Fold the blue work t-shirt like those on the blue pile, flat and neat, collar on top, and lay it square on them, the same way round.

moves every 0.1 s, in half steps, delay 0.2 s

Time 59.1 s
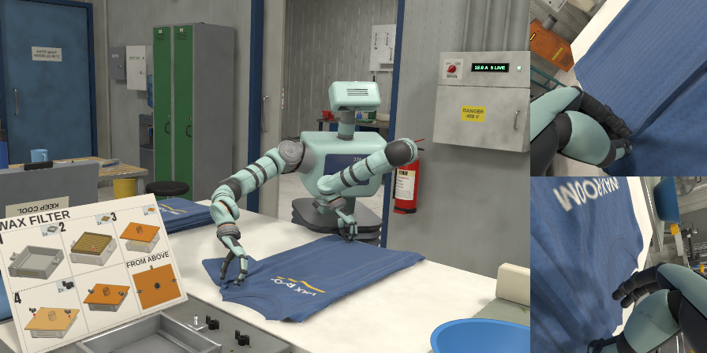C511 R481644588473590466570495429048t513509604i518570605m503570605e472604691 L578648696500600499425501566000t511464603i517453605m504453605e616566686

R504504511t500506499i500496499m500498499
R503506508t500501500i500499500m500499500
R503506508t500505500i500496500m500497500 Li498509497
R504508506t500499500i500501500m500499500
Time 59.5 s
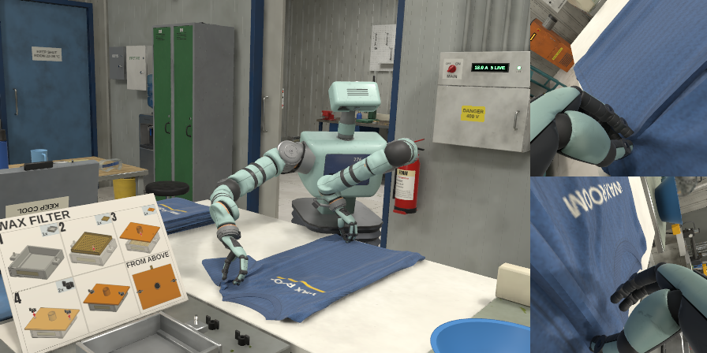C511 R481645590474591468570495429039t513514604i518565605m503566605e471605692 L578648696500600499425501566000t511465604i519454605m503453605e616566686

R502506505t500499500 Lt503490496
R503504503i500502500
R503502503
Rt500499500
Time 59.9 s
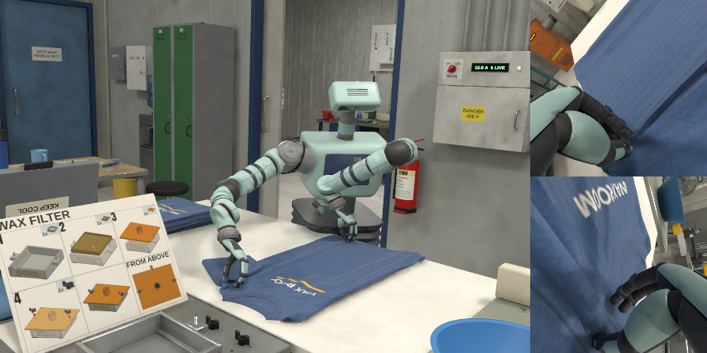C511 R481648591474591468570495429036t513515604i518564605m503564605e470606693 L578648696500600499425501566000t511465604i517454606m503453605e616566686

hold
Rt501498500
hold
Rt502498501
hold
Ri500501501
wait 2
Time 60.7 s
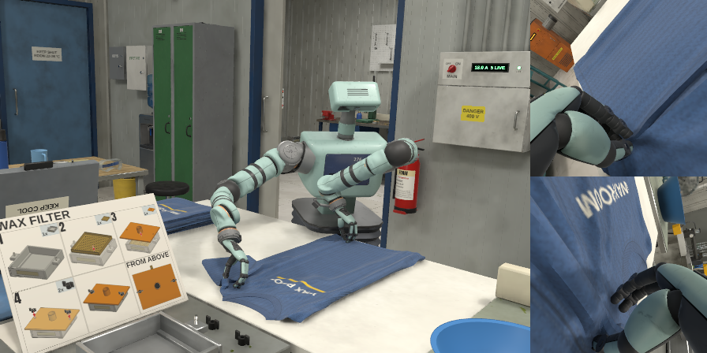C511 R482648591474591468570495429038t512514605i518565605m503564605e471606693 L578648696500600499425501566000t511465604i517454606m503454605e616566686

Rt503498500
L501500503i500508496m500504498
L501498503t503495498i500504498m500501499
Ri500500499 L501496503501500498500t502502500i500499499m500498500
L501492503t502512501i500491500m500491500
Rt503499500 L500490500t502507501i500496500m500496500
L500488500t501512501i500492500m500493500
L502488501t500504500i500497500m500498500
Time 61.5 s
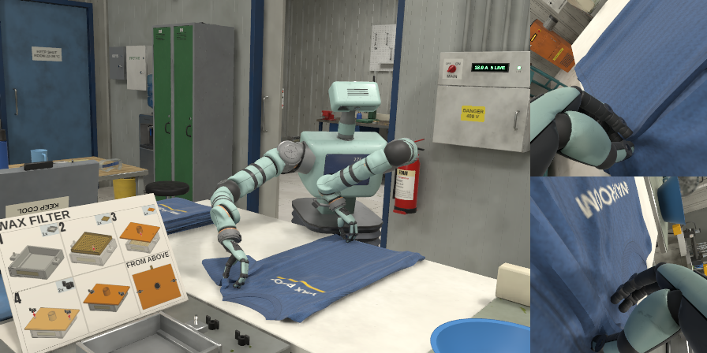C511 R482648591474591468570495429038t512514604i518565605m503564605e471606693 L578647696501600500425501566005t512468604i518451605m503451605e615565686

L502490501t500508500i500492500m500493500
Lt500502500i500497500m500497500
L500496500t500507500i500493500m500493500
Lt500507500i500493500m500492500
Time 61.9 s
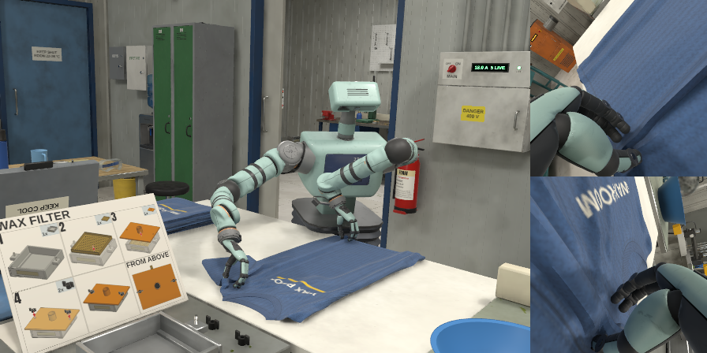C511 R482648591474591468570495429038t512514604i518565605m503564605e471606693 L578645696501600500425501566021t513478604i518444605m503444605e616564686

hold
Rt503500501i500500501 Lt500504500
hold
L501498503
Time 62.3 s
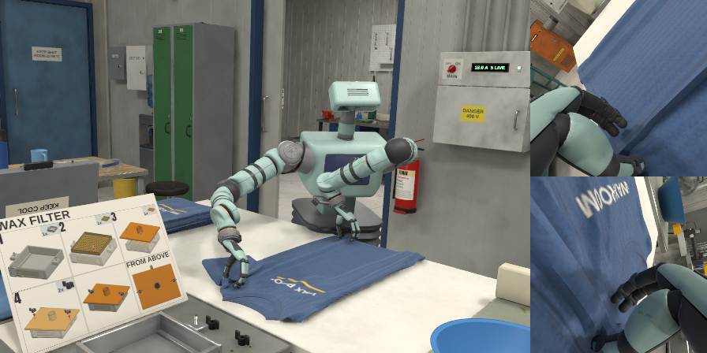C511 R482648591474591468570495429038t512514604i518565605m503564605e471606693 L577645696501600500425501566037t513485604i518436605m503436605e616564686

Ri500499500 L501500503
L500502500
Rt503499500 L500506500
L502508501
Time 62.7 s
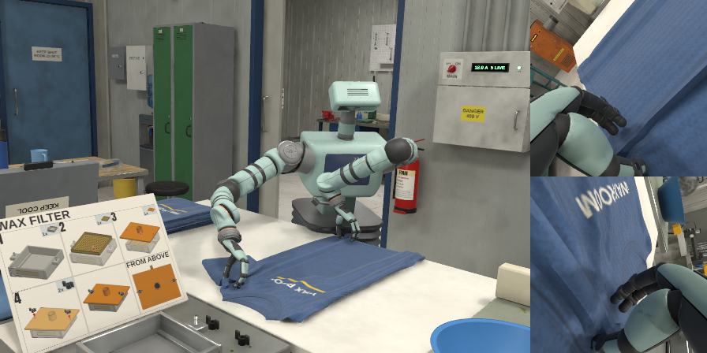C511 R482648591474591468570495429038t512514605i518565606m503564605e471606693 L577645696501600500425501566040t513487604i518435605m503434605e615564686

L502508501
L500508500
Ri500500499 L500508500
L499506502
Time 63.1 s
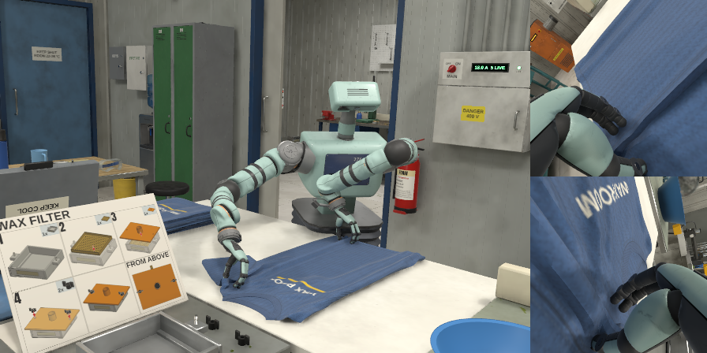C511 R482648591474591468570495429038t513514605i518564606m503564605e471606693 L577648695501600500425501566040t513487604i518435605m503434605e615565686

Rt503499499
hold
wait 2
Ri500500501
Rt501500501 L502504501t501499500
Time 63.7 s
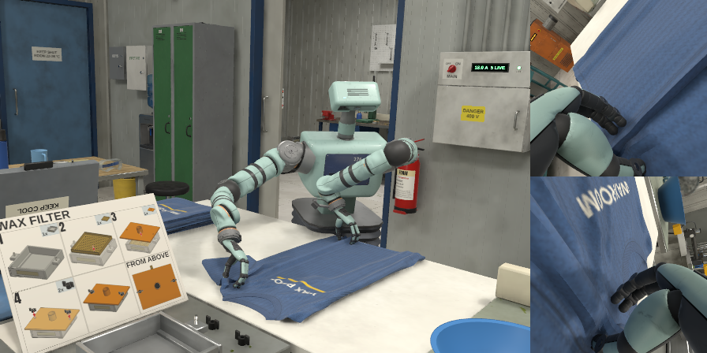C511 R482648591474591468570495429038t513514604i518564605m503564605e471606693 L577648695501600500425501566040t512487604i518434605m503434605e615566686

R502500501t500506500i500497500m500498500 Lt501493500i500504500m500502500
R504500500t501513499i500493499m500496500 L503504499t501487498i500507499m500504499
R505500498t501517497i500489498m500494499 L505504498t502482497i500510499m500505499
R505498498t502515497i500490498m500494499 Lt502485496i500510498m500505499
R505498498t501510498i500492499m500494499 L504504500t501490498i500508499m500505500
Rt501507498i500494499m500495499 Lt500494499i500507499m500505500
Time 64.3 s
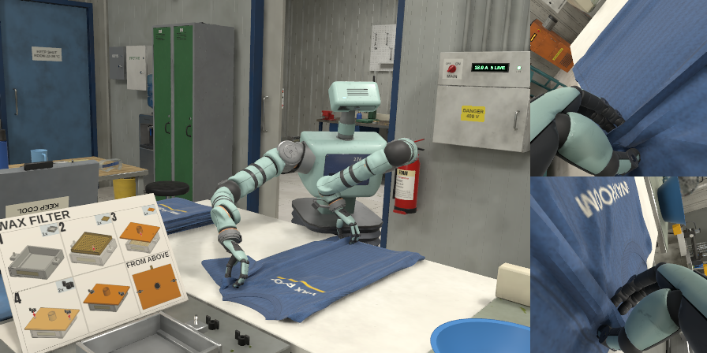C511 R482648591474591468570495429019t513527602i517556604m503560604e471606693 L578648695501600500425501566021t513473602i518442604m503439604e615566686

R504496502t500504499i500495499m500496499 L504502502t500495499i500506499
R504498500t500505499i500495499m500496500 L504502500t500495499i500505499m500503500
Ri500495499m500496500 Lt500495499i500505499m500503500
R504496500t500506499i500495499 L504500500m500503500
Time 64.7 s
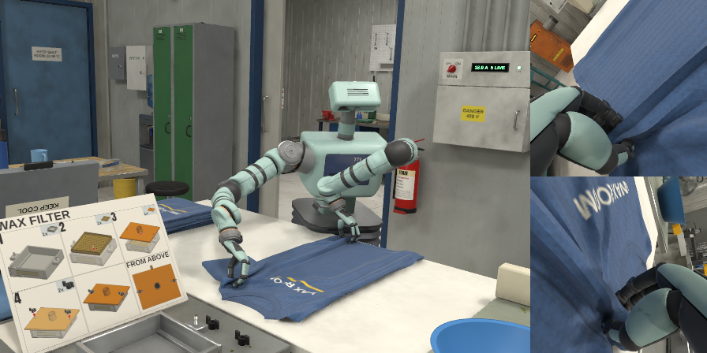C511 R483648590474591468570495429007t514533601i518551603m503554603e471606692 L578648694501600499425501566007t514466601i518448603m503444603e616566686

R504496500t501507498i500494499m500496500 Lt500496499i500505499m500503500
R504498500t501508498 L504502500t500495499
R504498500t501508497i499493498m500497499 L504500500i499505499m500502500
R505498498t501509497i499493498m500497499 L504500500t500494498i499505499m500502500
